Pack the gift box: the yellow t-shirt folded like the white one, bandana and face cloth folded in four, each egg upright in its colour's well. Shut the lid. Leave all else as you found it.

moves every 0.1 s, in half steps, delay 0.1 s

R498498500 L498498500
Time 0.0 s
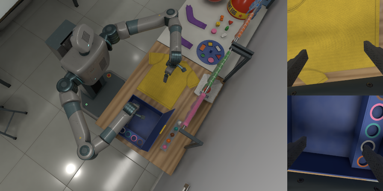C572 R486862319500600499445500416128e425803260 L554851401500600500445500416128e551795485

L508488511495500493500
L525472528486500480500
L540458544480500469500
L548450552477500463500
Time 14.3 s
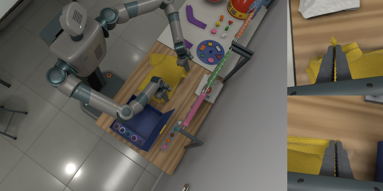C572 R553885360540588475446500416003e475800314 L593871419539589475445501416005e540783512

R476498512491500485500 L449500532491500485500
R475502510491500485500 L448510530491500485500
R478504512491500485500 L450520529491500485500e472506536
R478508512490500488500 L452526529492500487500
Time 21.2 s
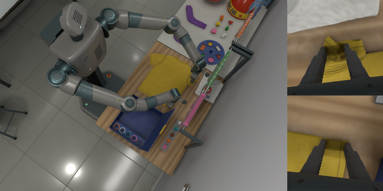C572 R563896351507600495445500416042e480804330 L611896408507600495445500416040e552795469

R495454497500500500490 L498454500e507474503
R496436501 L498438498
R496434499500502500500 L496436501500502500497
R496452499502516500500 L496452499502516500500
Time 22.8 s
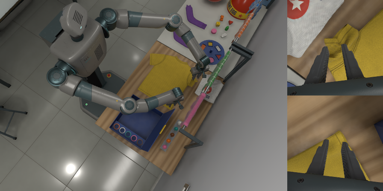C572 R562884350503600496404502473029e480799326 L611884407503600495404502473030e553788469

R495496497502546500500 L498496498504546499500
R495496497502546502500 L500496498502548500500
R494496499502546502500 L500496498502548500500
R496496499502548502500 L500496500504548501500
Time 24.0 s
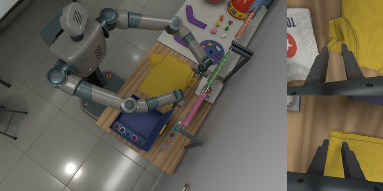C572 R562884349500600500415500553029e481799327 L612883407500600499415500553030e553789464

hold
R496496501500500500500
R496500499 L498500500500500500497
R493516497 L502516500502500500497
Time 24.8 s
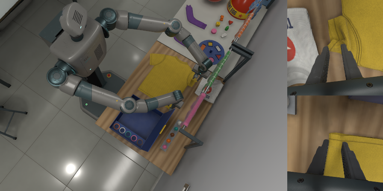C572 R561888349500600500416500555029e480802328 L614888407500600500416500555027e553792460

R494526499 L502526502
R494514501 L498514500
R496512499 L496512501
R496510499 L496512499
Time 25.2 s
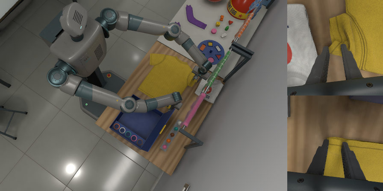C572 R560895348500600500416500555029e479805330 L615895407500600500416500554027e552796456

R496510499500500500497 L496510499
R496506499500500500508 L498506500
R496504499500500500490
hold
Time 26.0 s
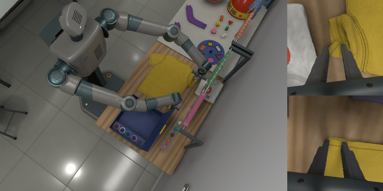C572 R561896348500600500416500554027e480806332 L615896407500600500416500554027e551798455

hold
R494504501500500498496 L496502501500500500497
R492504501500500498491 L494502501500500500492
R490504502
R490504502500500500497 L494502501500500498497
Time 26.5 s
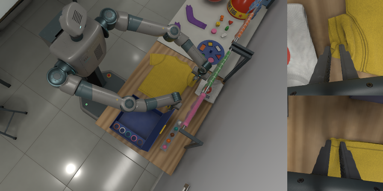C572 R560896349500600500416500554018e479806331 L615897407499600500416499554019e551798455

R491504504 L494502503
R491504504500500500496 L494502503500500498495
R489504504
R490504502500500500497 L494504503500500500497
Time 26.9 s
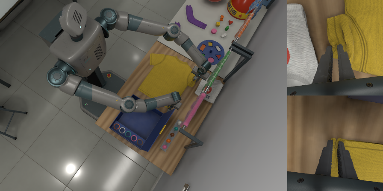C572 R560896349500600500416500554012e479806330 L615896407500600499416500554012e551798456

R489504504 L492502503
R491504504500502502497 L492502503500500500497
R491504504
R491504504
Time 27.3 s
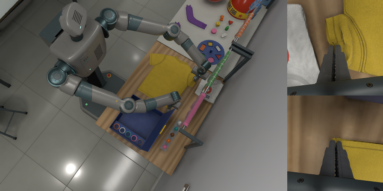C572 R559896350500600500416500555002e479806329 L614896407500600499416500554003e551798457

R489504504502500500500 L492504503
hold
R490504502
hold
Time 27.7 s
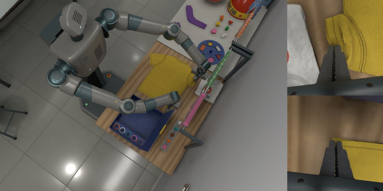C572 R558896350500600500416500555002e478807327 L614896407500600499416501554003e552797458

hold
hold
R492496501498500498500 L496484503
R492490501 L498466500500500498500e504478509
R490484502497500496500 L500448500499500494500e508468521
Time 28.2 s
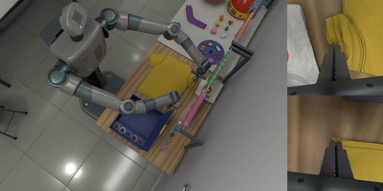C572 R558896350501600500416501555002e478807327 L614896408500600499416500555003e552797458

R491480504497500494500 L498440498497500492500e508464531
R489478504497500492500 L496438503497500492500e506466533
R489478504497500492500 L492440503495500495500
R489478504497500492500 L489440506495500495500
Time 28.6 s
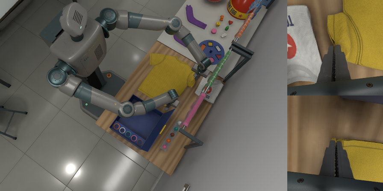C572 R557893351504600498416505555002e477806322 L614886408504600498416505555003e553791465

R489478504495500493500 L482438511495500495500
R487480506495500493500 L474438515495500493500
R483480509495500493500 L469440520495500493500
R483480507495500493500e491502485 L463448523495500493500
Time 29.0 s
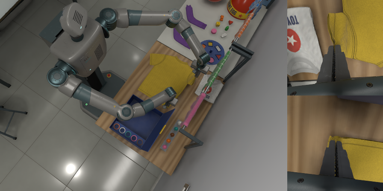C572 R555890352508600495417510554002e475804317 L612876410508600495417510554002e553785475

R483482509497500492500 L461452523495500493500
R483484509497500492500 L458458524495500493500
R481486509497500492500 L456464526495500493500
R481488509495500493500 L452470529495500493500
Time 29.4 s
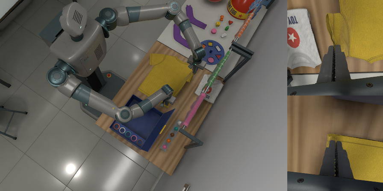C572 R553888353512599493417514554002e473804314 L606869413512599492417515554002e551780487

R481490509495500493500 L453476531495500493500e483484554
R481492509495500493500 L453484531495500493500
R481494509495500493500 L452488529495500495500
R481496507495500493500 L452494529497500494500
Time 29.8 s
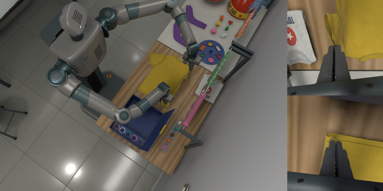C572 R550886355517598489418520554002e472804311 L598865419518598488418521553002e547777499

R483496509495500493500 L450496529497500492500
R483498509495500493500 L451498531495500493500
R481500509497500492500 L449502534495500493500
R481502509495500493500 L449508534495500493500
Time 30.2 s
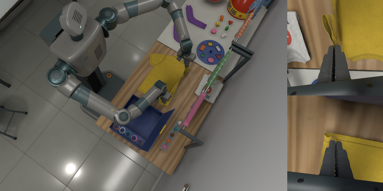C572 R547886357521597486419526553002e471804310 L590865424522596486419526552002e543777508

R481504509495500493500 L449516532495500493500
R483506509495500493500 L449522532495500493500
R483506509496500491500 L449528532495500493500
R483508507496500491500 L451532531495500493500
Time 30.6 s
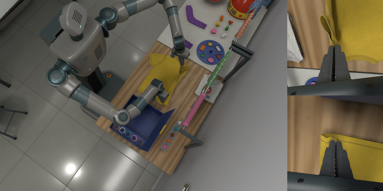C572 R545887359526595483420531552002e470805309 L582868430526595483420531551002e537778517

R483510507494500491500 L450538529497500492500
R485510507495500493500 L452542527495502493500
R487510508495500493500 L456546526495500493500
R489510506495500493500 L460550524495500495500
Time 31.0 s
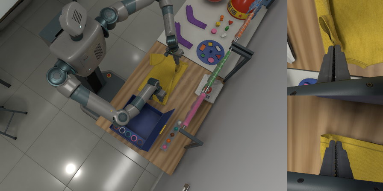C572 R542889360530593481422536551002e469807308 L574875435530593480422536551002e532780524

R489512506 L463550523497500494500
R489512504497500494500 L467552518497500494500
R491512504497500494500 L471554517497500494500
R492512501 L474556513
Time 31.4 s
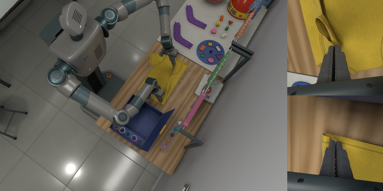C572 R541891361534592478423540550002e469809309 L568884439534592478423540550002e529782528

R494512501497500496500 L478554512497500496500
L485538507
R496502501
hold
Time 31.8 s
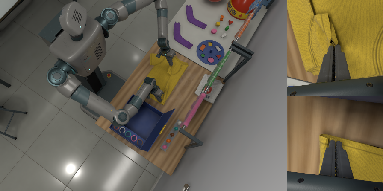C572 R540893361535591477424542549002e468811310 L565893441535591476424542549002e528786528

hold
hold
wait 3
R494498501500500500506 L494498501502500500506
R492498503500500500513 L492498503502500500513
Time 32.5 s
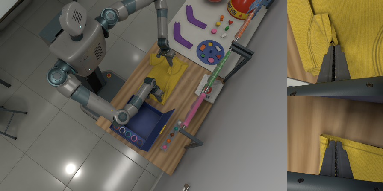C572 R540893362535591477424542549002e468811310 L565893441535591476424542549002e528786528

R491498504 L491498504
R489498504500500500508 L491496506500500500509
R489498506 L489496506
R487498506 L487496506
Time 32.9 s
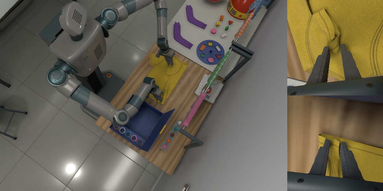C572 R539893362535591477424542549023e468811310 L564893442535591477424542549024e528786528

R483498509 L481498507
R476498514 L476498512
R471498517 L471498517
R467498518 L469496520
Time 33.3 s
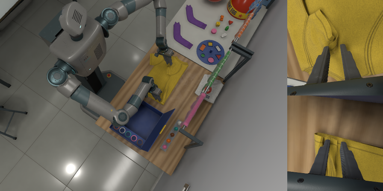C572 R536893364535591477424542549023e468812310 L561893443535591477424542549024e527786530

R467498518 L467496518
R471498517 L471496517
R480498512 L478498512
hold
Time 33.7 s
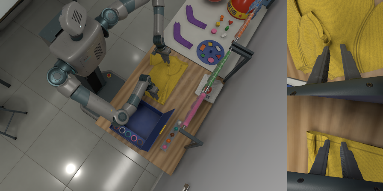C572 R531893367535591477424542549023e467813310 L556892447535591477424542549024e524785533

R494498501
hold
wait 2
R483480509505500505506 L483480507505500505505
R469460520510500512500 L466462514508500513500
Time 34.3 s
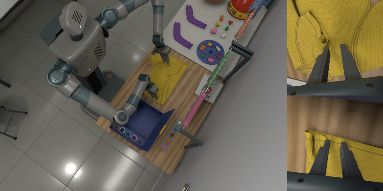C572 R530893368535591477424542549023e467813310 L555892447535591477424542549024e524784533

R458444526514500520500 L453446521512500520500
R452444529514500522500 L447448524514500522500
R447460534514500522500 L442462527514500522500
R440480537512500522500 L437480532514500522500
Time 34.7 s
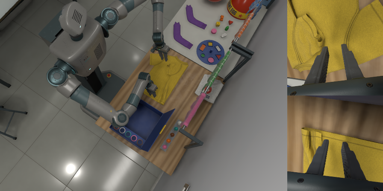C572 R525886372527595483420531552029e468810308 L549885450526595482420532551029e522780536

R434494542512500520500 L433494536514500520500
R430498543512500520500 L431498537514500520500
R430498543514500520500 L432500539514500520500
R432498543514500520500 L432498539514500520500
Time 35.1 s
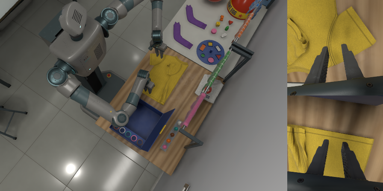C572 R514883378515598490418518554029e468811308 L539883456515598490417518554029e520779538

R432500541514500520500 L432498539512500520500
R436498540511500518500 L435498534512500520500
R454498529508500513500 L454498525
R474498515 L474498513
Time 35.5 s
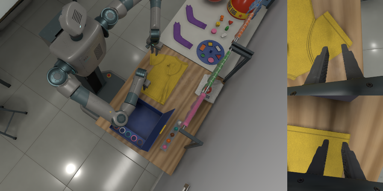C572 R503883386503600498416504555029e466814309 L527883463503600498416504554029e518778540

hold
hold
hold
hold
hold
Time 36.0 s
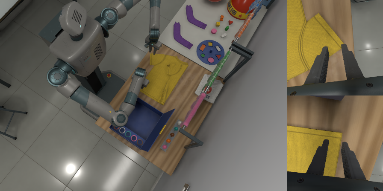C572 R500883387500600500416500555029e466815309 L524883465500600499416500554029e517777540

hold
L500500498
hold
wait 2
R496518499500500500494 L494518503500500500496
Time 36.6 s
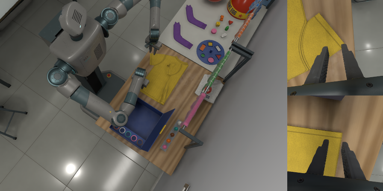C572 R500883387500600500416500555029e466815309 L525883464500600499416500554029e517778540

R493538497 L493538505
R489556496 L491554508
R491556496 L491556508e517516483
R491546497 L493544505
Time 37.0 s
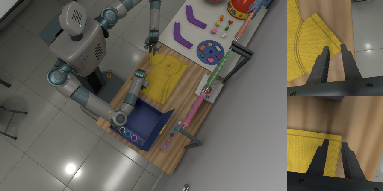C572 R500888387500600500416500555029e465818310 L524889465500600499416500554025e518779539

R495532497 L496530503
R498520498 L498520500
R498516498 L498518500
R498510500
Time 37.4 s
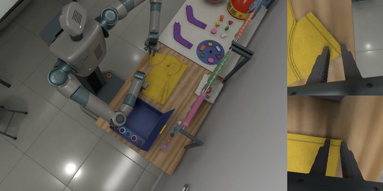C572 R499895387500600500416500555023e463821310 L524896466500600499416500554025e520781537

hold
hold
hold
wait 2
R498500498500500500496 L498504498500500500496
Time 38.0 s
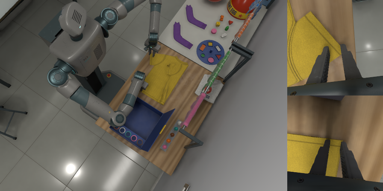C572 R499897387500600500416500555023e463822310 L524897466500600499416500554025e521782537

R500500498500500500491 L500504498500500500490
R502502498 L502504498
R502502498500500502497 L504502497502500500497
R503500495 L505502495
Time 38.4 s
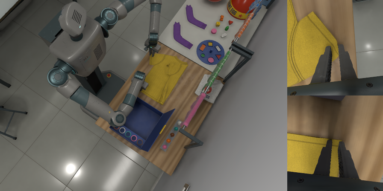C572 R499897387500600500416501555012e463822310 L524897466500600499416500555013e521782537

R503500495502500500497 L505504495500500500496
R503502495 L505504495
R503502495500500500497 L506502497500500500497
L506502497
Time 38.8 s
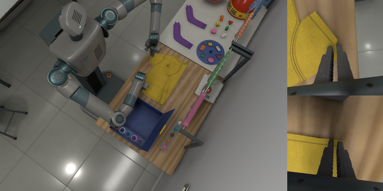C572 R500896386500600500416500555000e463822310 L525897465500600500416500554002e522782536

R503502495 L506504497
R503502495 L505504495
R503502495
hold
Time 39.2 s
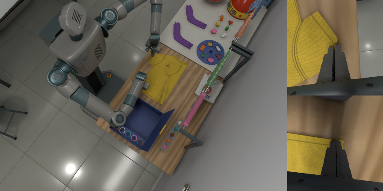C572 R501897386500600500416500555000e463821310 L526897465500600500416500554002e522782535

hold
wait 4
R498490500
R498480500500500500530
R498480502
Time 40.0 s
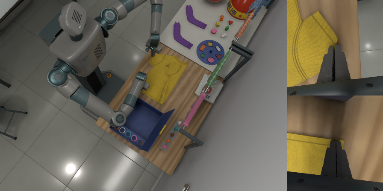C572 R501896386500600500416500555000e463821310 L526897464500600500416500555002e522782535

hold
hold
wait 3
R500504500
R500510500
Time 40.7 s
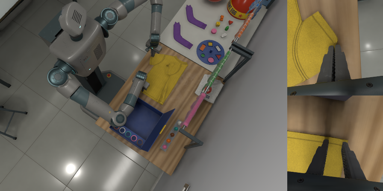C572 R501894386500600500416500555030e464820310 L526897464500600500416500555002e522782535

R498516500
R498518500
hold
R498506500500500498496
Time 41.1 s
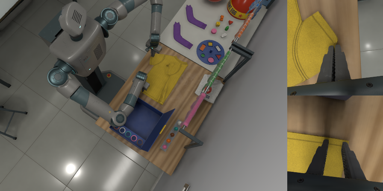C572 R501896386500600500416500555030e463821311 L526897464500600500416500555002e522782535

R498504498
R500504498502500500496
hold
R501504496500500500496
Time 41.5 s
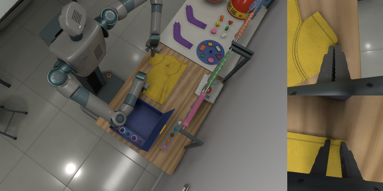C572 R502897386500600500416500555022e463821310 L526897464500600500416500555002e522782535

R501504496500500500500
R501504496500500500496
R503504495
R503504495500500500496
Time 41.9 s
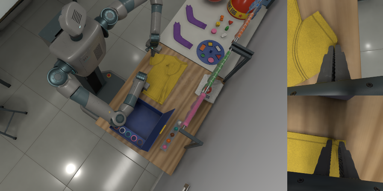C572 R502897386500600500416500555015e463821310 L526897464500600500416500555002e522782535

hold
R501504496500500500497
R501504496
R501504496500500500497
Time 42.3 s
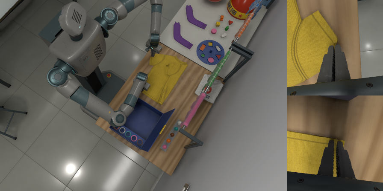C572 R503897385500600500416500555006e463821310 L526897464500600500416500555002e522782535

R503504495
R503504495
R503504495
R503504495
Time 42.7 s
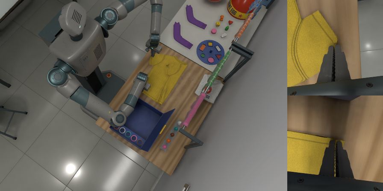C572 R503897385500600500416500554003e463821310 L526897464500600500416500555002e522782535

hold
hold
hold
R499498496500500502500 L502484498
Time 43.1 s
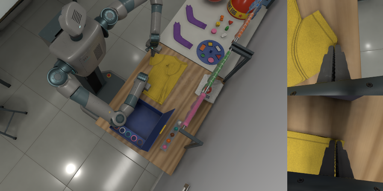C572 R504897384500600500416500555003e463820310 L526897464500600500416500555002e522782535

R499492496502500502500 L504466497500500502500
R499488496503500504500 L505450495
R499484496505500505500 L505442493503500504500
R499482496505500507500 L508442490503500504500
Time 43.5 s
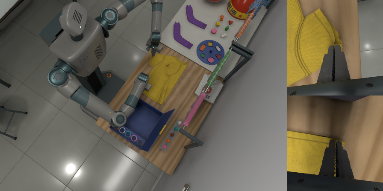C572 R504896384498600501416498554003e463820309 L527891464499600500416499555002e521781536

R499482496505500507500 L512442490505500505500
R501484496506500509500 L520444484505500505500
R503484495506500509500 L523444482505500507500
R507484493508500511500 L531446478505500507500
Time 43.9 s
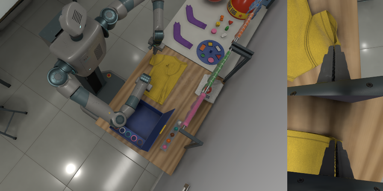C572 R505893383493600504416492554003e464819309 L530882462496600503416495554002e521778537

R507484493508500511500 L532448476506500509500
R507486493508500513500 L536452475506500509500
R507488493508500513500 L536456473506500509500
R509488492508500511500 L538460473506500509500
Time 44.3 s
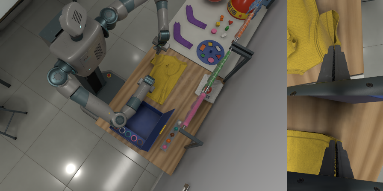C572 R506890382486599509417484554003e464817308 L536873458490599506417489554002e525777533

R511488492508500511500 L540464473506500509500e539490456
R511490492508500511500 L541470470506500509500e540494452
R511492492506500511500 L543476470508500509500
R510494490506500511500 L543482470508500509500
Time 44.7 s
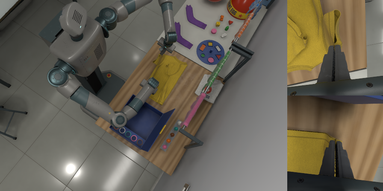C572 R508889381480597514419475553003e465817308 L543867453485598509418482554002e531776527

R511494492508500511500 L545486470508500509500
R510496490508500511500 L545490470505500507500
R509496492508500511500 L545492470505500507500
R510498490506500511500 L545496468505500507500
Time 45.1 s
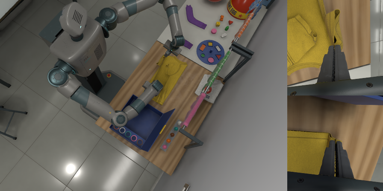C572 R511888379473595518421468552003e466816310 L551865448479597513419475553002e537777518

R511498492506500511500 L545500470506500509500
R511500492508500511500 L545510468506500509500
R511500492508500511500 L545518470508500509500
R509502492508500511500 L543524468507500507500
